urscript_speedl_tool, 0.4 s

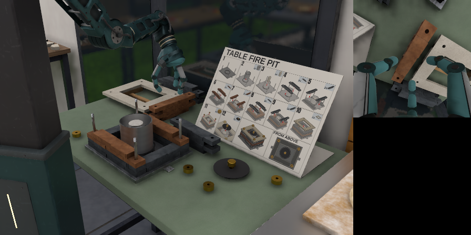R -26 495 1279, 0 100 0, -67 0 74, 72, tips 0 -44 152, 39 22 152, -38 22 153. Base. Camera 603, -1 44 90, 100 2 0

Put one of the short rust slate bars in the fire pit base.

speedl(in_tool([0.006, -0.002, 0.108, 0.00, 0.00, 0.00]), a=5)
rq_move(142)
set_thumb([0.000, 0.013, 0.000])
set_index([-0.012, -0.007, 0.000])
set_middle([0.012, -0.008, 0.000])
set_base([0.000, 0.000, 0.000])
